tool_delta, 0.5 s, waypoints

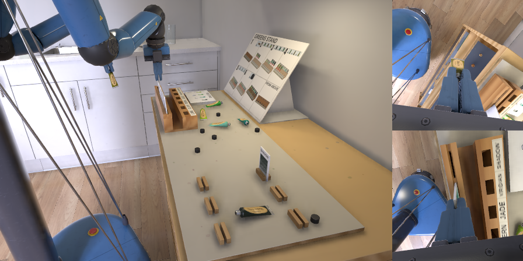R -157 250 1030, -4 99 15, 98 0 22, 3. L -366 226 1086, 16 99 6, 81 -17 56, 8. Base. Camera 387, -1 43 90, 100 3 0

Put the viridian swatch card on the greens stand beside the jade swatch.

R501500506500489500502 L500500500500500500492 B500500500
